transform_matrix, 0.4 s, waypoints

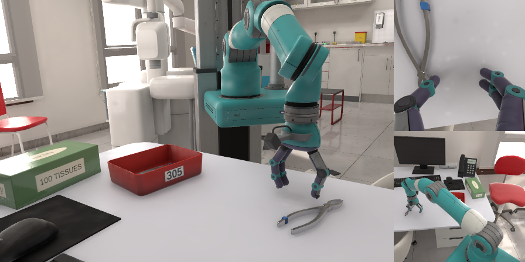R 598 -26 28, 1 -1 -100, -83 -55 0, 56, tips 0 -35 122, 10 35 123, -10 35 123. Camera 1170 -277 293, -96 11 -25, 12 99 -4
matrix: 0.551 -0.834 0.007 0.598 -0.834 -0.551 -0.010 -0.026 0.012 -0.001 -1.000 0.028; gripper: 0.056; thumb: 0.000 -0.035 0.122; index: 0.010 0.035 0.123; middle: -0.010 0.035 0.123

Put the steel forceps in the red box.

matrix: 0.937 -0.341 0.076 0.609 -0.336 -0.939 -0.069 -0.029 0.095 0.039 -0.995 0.046; gripper: 0.057; thumb: 0.000 -0.036 0.122
